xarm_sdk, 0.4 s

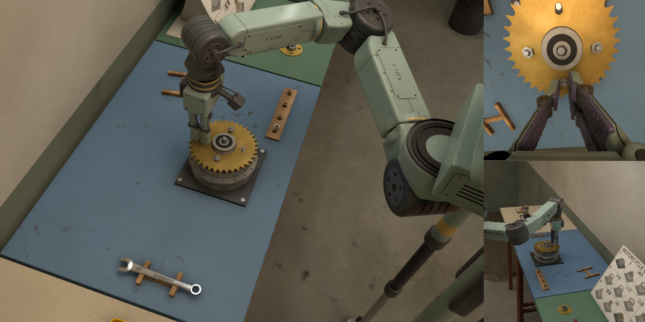R 677 13 108, 0 0 -100, -7 100 0, 13. Base. Camera 337 621 903, 23 -57 -79, -89 -46 8
arm.set_servo_cartesian([676.8, 12.6, 108.2, -179.8, 0.1, -175.8])
arm.set_gripper_position(90)
base.move(0.0, 0.0, 0.0)

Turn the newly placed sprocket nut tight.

arm.set_servo_cartesian([674.9, 8.7, 108.0, -179.9, 0.1, -223.4])
arm.set_gripper_position(160)
base.move(0.1, 0.1, 0.0)
